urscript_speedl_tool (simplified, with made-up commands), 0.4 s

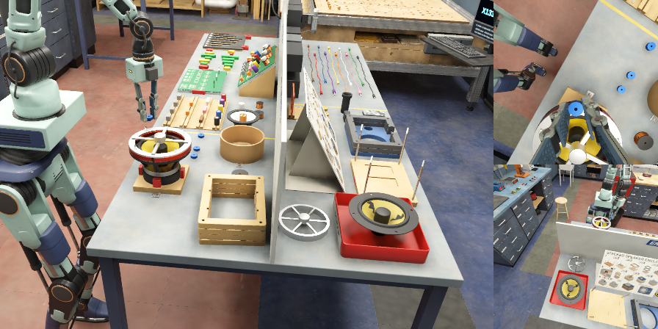R -286 639 1322, 1 100 1, 75 -1 66, 23. Base. Camera 831, 2 53 85, 100 -4 0

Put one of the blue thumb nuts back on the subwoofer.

speedl(in_tool([-0.002, -0.071, 0.013, 0.00, -0.02, -0.72]), a=5)
rq_move(220)
set_base([0.000, 0.000, 0.000])
